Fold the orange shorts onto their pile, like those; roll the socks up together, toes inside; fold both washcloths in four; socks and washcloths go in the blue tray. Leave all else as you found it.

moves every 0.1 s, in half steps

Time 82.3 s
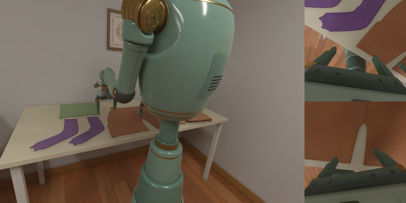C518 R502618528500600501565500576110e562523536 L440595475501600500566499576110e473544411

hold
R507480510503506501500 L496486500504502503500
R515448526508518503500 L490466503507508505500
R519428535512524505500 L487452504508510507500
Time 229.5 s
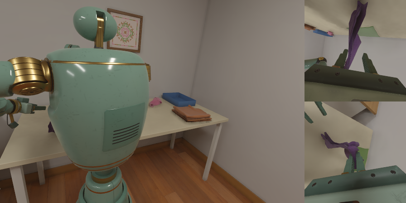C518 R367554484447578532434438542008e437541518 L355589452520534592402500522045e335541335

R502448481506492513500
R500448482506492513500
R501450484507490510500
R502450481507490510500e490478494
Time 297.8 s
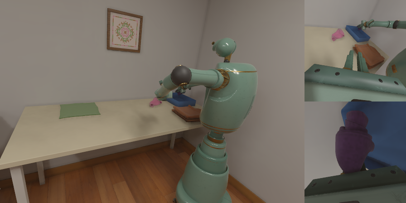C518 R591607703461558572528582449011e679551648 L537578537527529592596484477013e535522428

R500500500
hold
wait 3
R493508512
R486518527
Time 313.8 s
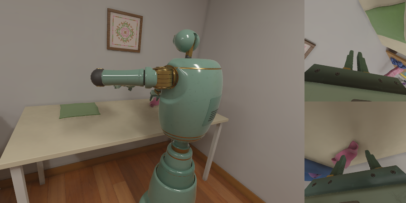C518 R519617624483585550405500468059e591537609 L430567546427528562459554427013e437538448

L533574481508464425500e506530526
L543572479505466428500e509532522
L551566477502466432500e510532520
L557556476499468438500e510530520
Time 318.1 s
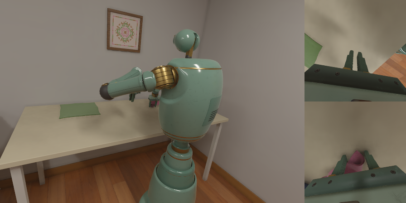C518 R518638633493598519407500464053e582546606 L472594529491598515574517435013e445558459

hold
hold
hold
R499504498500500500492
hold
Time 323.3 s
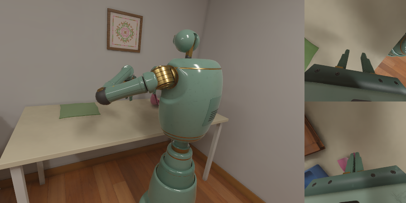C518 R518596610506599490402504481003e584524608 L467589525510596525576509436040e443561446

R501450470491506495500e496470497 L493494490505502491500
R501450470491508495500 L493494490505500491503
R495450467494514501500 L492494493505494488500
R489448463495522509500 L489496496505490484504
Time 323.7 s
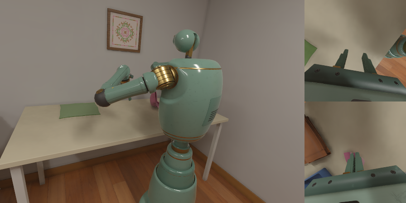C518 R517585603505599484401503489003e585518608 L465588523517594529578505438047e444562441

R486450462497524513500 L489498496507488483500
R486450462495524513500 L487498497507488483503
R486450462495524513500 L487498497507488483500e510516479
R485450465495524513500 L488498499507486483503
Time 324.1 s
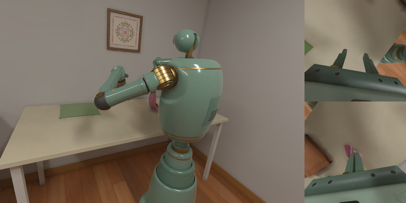C518 R514576596493598482400494505003e590513607 L463588523525590535583498444050e445565436

R485448465495524513500 L490498498507486483500
R487450464496524511500 L489498496505488484504
R486450462496524511500 L487498497505488484500
R484448463495524513500 L487498497507488483503
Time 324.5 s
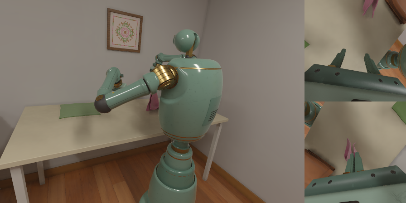C518 R511563587479596482405484526003e593508606 L460587522534584543588489454060e447567432

R485448465495524513500 L487498497507488483500
R488450466495524513500e513472491 L488496499507490483500
R486454471490522512500 L492498502513502489500
R485458478483520511500 L495500504517516498500
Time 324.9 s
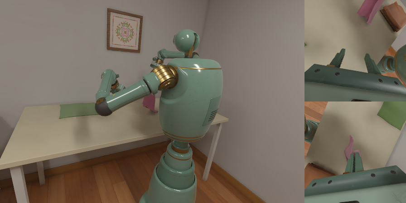C518 R507553581467593481412478543003e596503605 L457587522540576550587484454060e448569428

R484458481480520510500 L497502508521522501500
R484456481478520511500 L499502507521524503500
R484456481481518511500 L497500504519524502500
R484456481480518510500 L495500504519524502500
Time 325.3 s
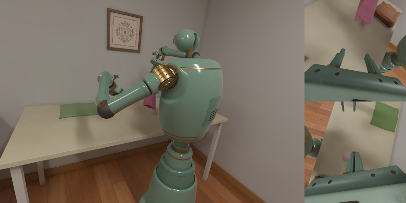C518 R504544577457586473421479558003e598502604 L457587524549569553578493437060e451573429

R485458483478520511500 L496500506521524501500
R483458484478520511500 L498500505521524501500
R485458483481520511500 L499502503519524502500
R484456481481520511500 L497502504519522502500e509516518
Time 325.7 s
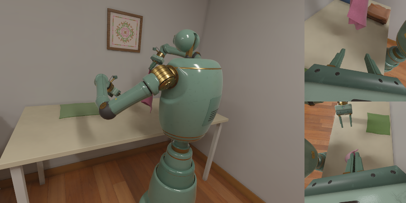C518 R500534573446578468433483572003e600502604 L456588525558561553565505424060e452575432

R484456481480520510500e511488495 L497500504521522503500
R486460485480518510500 L497500504519522502500
R491474491 L496500502512514501500
R498490496496504502500
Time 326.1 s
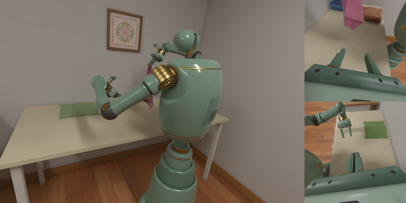C518 R497528570439571466441488580003e601500603 L455588526564556553555515418060e453577436

hold
hold
hold
hold
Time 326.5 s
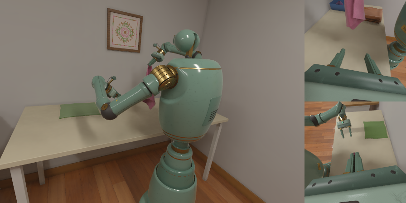C518 R497527570438571466442488580003e601500603 L455588526564556553555515418060e453578436

R500502500
hold
hold
hold
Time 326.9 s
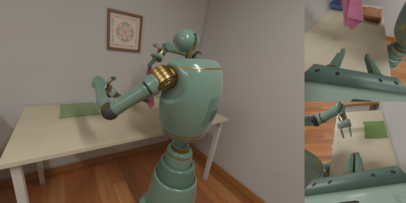C518 R497528570438571466442488580003e601500603 L455588526564556553555515418060e453578436

hold
hold
hold
hold
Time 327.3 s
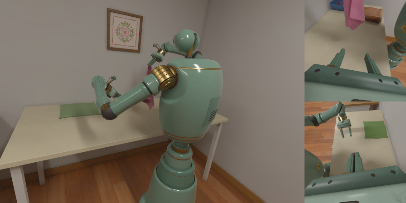C518 R497528570438571466442488580003e601500603 L455588526564556553555515418060e453578436

hold
hold
hold
hold
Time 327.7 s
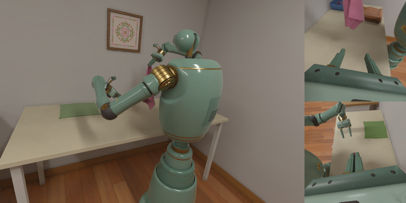C518 R497528570438571466442488580003e601500603 L455588526564556553555515418060e453578436

hold
hold
hold
hold
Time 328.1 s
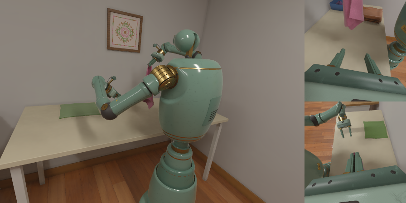C518 R497528570438571466442488580003e601500603 L455588526564556553555515418060e453578436

hold
hold
hold
hold
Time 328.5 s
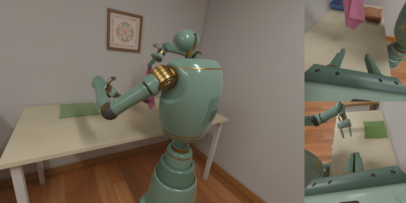C518 R497528570438571466442488580003e601500603 L455588526564556553555515418060e453578436

hold
hold
hold
hold
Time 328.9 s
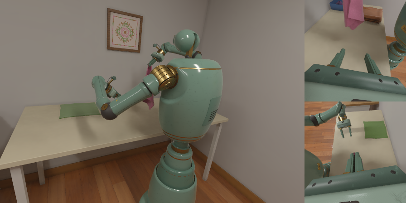C518 R497528570438571466442488580003e601500603 L455588526564556553555515418060e453578436

hold
hold
hold
hold
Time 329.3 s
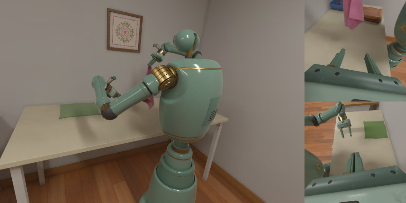C518 R497528570438571466442488580003e601500603 L455588526564556553555515418060e453578436

hold
hold
hold
hold
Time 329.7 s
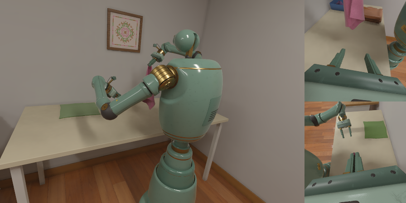C518 R497528570438571466442488580003e601500603 L455588526564556553555515418060e453578436

hold
hold
hold
hold
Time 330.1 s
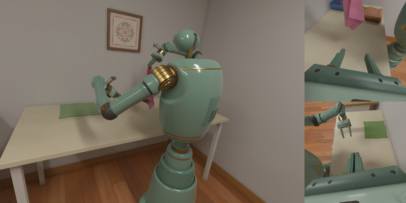C518 R497528570438571466442488580003e601500603 L455588526564556553555515418060e453578436

hold
hold
hold
R501500497504492503500 L504498503501502497500
R501500497507482505500 L505498506501502493500
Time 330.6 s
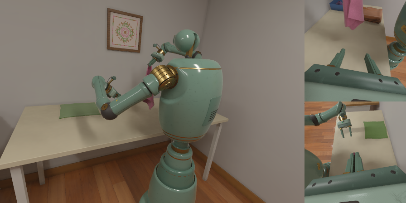C518 R497528570439571465440486579003e601501603 L455588526565555552554514417060e453578436

R500500500509478505500 L505500506501502493500
R500498500511478504500 L505500506501502493497
R501498497512478505500 L505500506503502492500
R502498495510478506500 L505498506503502492500
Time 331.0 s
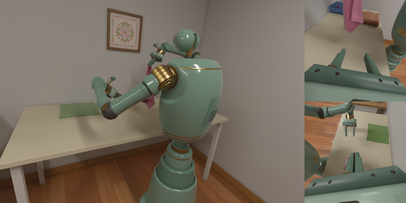C518 R497528570442572461428479566003e599502604 L456588527569550552554512417057e454578438

R501500497510478506500 L505498506501502493500
R502500499512476505500 L505498506501502493500
R502500499511476504500 L505500506501502493500
R501498497511478504500 L505500506501502493500
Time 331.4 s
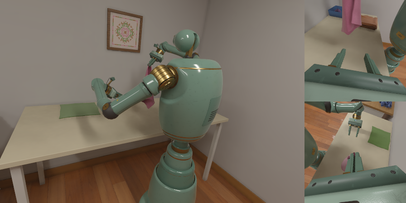C518 R497528570447573457419471551003e596504605 L457588529573546551553510416057e454578440

R501500497512478505500e488496499 L505500506503502492500
R501500497510478506500 L505500506503502492497
R502498499509478505500 L505498506501502493497
R502500499511476504500 L505498506501502493500
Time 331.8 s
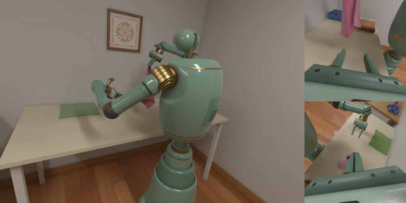C518 R497528569451574454414465537003e594504605 L458588530576541551553508415054e454579442

R502500499512476505500 L505500506501502493500
R501500497512478505500 L505500506503502492500
R502498499511478504500 L506498508503502492500
R502500499511478504500 L505498506501502493500
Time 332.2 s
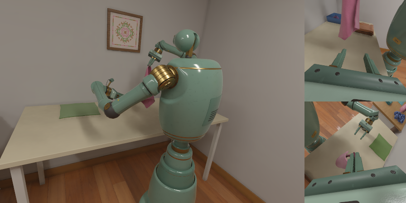C518 R498528569457577453410460516003e590505605 L459588532579535550552506415054e455579445

R502500499510478506500 L504500507501502493500
R502500499510478506500 L504498507501502493497
R502500499511478504500 L505498506501502493497
R502500499511478504500 L505498506501502493500
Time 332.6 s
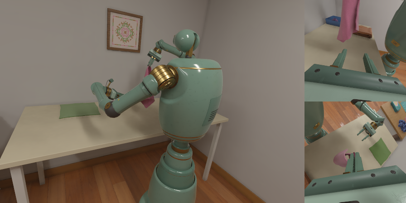C518 R498528570461579452410456500003e587505605 L460588534581531549551504414051e455579447

R501500497510478506500 L505500506503502492500
R502500499510478506500e489492496 L505498506503502492500
R502500499511476504500 L505500506501502493500
R502498499511478504500 L505498506501502493500
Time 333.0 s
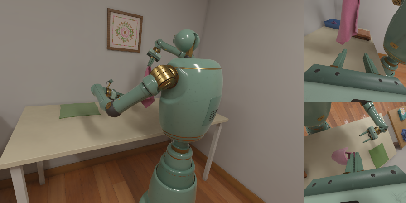C518 R498529569468582452414454479003e585504605 L461588535584525548549502413051e456580450

R502500499512478505500 L504500505501500493500
R502500499512478505500 L505498506501500493500
L504498505502502495500
hold
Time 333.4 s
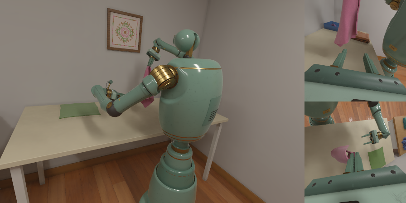C518 R498529569472584454419453464003e582504604 L462588537585521548549500413051e456580451

R503500501500498500500 L500500500500500500500
hold
R500498500
hold
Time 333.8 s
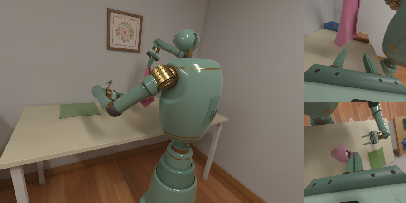C518 R498529570472584453420453464003e582504604 L462588537586520547548500413051e456580452

hold
hold
hold
hold
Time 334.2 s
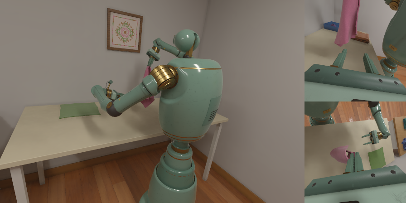C518 R498529570472584453420453464003e582504604 L462588537586520547548500413051e456580452

hold
hold
hold
hold
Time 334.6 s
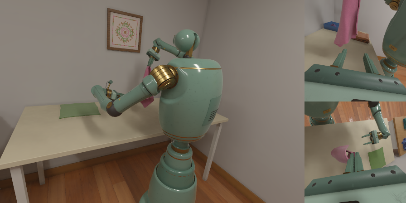C518 R498529570472584453420453464003e582504604 L462588537586520547548500413051e456580452

hold
hold
hold
hold
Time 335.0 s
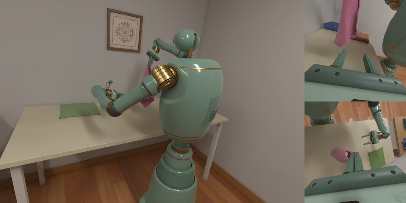C518 R498529570472584453420453464003e582504604 L462588537586520547548500413051e456580452

hold
hold
L518488509501500497495
L534478519503500496492
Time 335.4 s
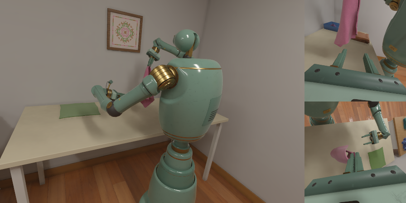C518 R498529569472584453420453464003e582504604 L463587538586520547548500413046e457580452

L541476524503500496500
L538476524503500496496
L538476524503500496500
L538476524503500496497
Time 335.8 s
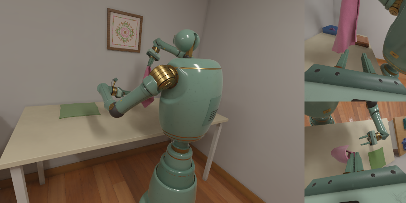C518 R498529570472584453420453464003e582504604 L472582543586516548548500412039e459582454

L538476524502500495500
L536478523
L524486513501500497500
L508494503
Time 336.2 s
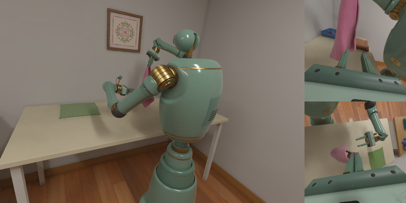C518 R498529570472584453420453464003e582504604 L479578548587514548548499412036e462584457

hold
hold
hold
hold
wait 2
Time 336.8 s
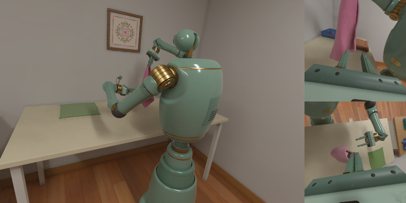C518 R498529570472584453420453464003e582504604 L479578547587513548548499412036e462584457

L515502508
L530504516500500500497
L536504518
L534504519
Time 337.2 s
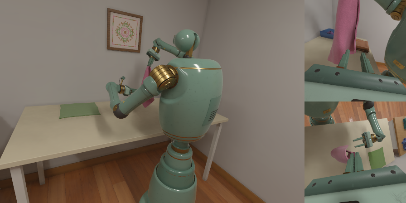C518 R498529570472584453420453464003e582504604 L484579551587513548548499412033e464585459

L531504518
L533504517
L532504515
L530502516500498500496
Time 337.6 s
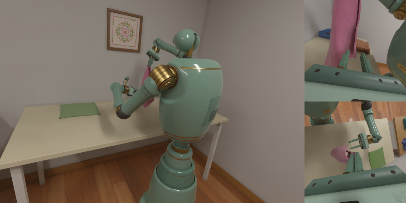C518 R498529570472584453420453464003e582504604 L491580555587513548548499412032e467587462

L528502515
L529502515
L530502516
L528502515
